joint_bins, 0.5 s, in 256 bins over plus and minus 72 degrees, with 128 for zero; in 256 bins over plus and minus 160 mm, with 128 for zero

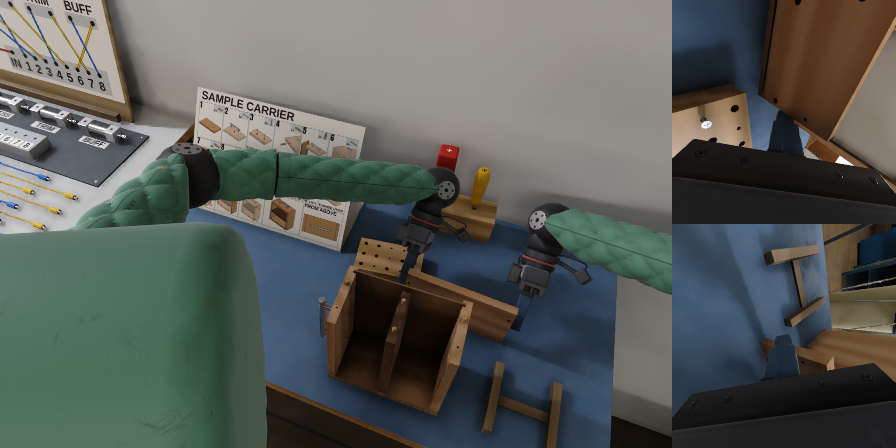R joints 88 42 -119 89 122 -92 -47, 670 -281 65, -72 3 -69, -69 6 72, 0. L joints 70 17 -92 77 111 -104 -31, 687 -42 65, -71 7 -70, -69 4 72, 0. Torso joints 756. Base. Camera 97 -125 931, 60 24 -76, 37 -93 0

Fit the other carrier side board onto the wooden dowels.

128 129 128 128 127 127 127 0 128 129 128 129 128 128 127 0 128 128 128 128
